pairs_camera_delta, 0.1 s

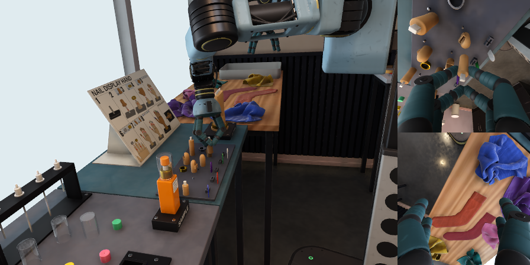R 306 -390 1385, 7 93 36, -96 16 -24, 112, tips 19 -66 131, 19 66 131, -19 66 131, -19 -66 131. L 38 30 905, 13 99 3, 98 -13 15, 10, tips 18 12 130, 19 -14 131, -19 -4 127, -19 5 127. Base. Camera 1275, -7 -93 -36

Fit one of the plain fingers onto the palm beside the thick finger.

R: position x=+0 y=+0 z=+0 rotation rx=+0.0 ry=+0.0 rz=+0.1 | L: position x=+0 y=-56 z=-4 rotation rx=-1.0 ry=-6.5 rz=-2.5 grip=-10 thumb thumb_x=+0 thumb_y=-26 thumb_z=-15 index index_x=+0 index_y=+41 index_z=-30 middle middle_x=+0 middle_y=+30 middle_z=-23 ring ring_x=+0 ring_y=-30 ring_z=-22 | base forward=+0 left=+0 turn_left=+0.0
